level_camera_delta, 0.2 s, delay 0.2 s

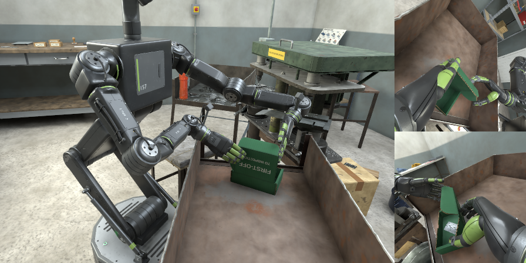R 169 493 910, 68 61 40, 53 -3 -85, 66, tips 15 2 124, 19 85 125, 4 82 125, -12 79 122, -28 81 110. L 273 439 925, -95 30 -2, -18 -51 84, 33, tips 55 -104 75, 28 -146 94, 4 -157 97, -17 -142 100, -40 -123 85. Base. Camera 1253, 1 41 91, 100 -2 0

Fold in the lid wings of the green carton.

R502500499500500499486t500511501i502496501m500501500r500500500l500500500 L495501501501503502483i499510510m501511512r500497498l500500500 B500500500
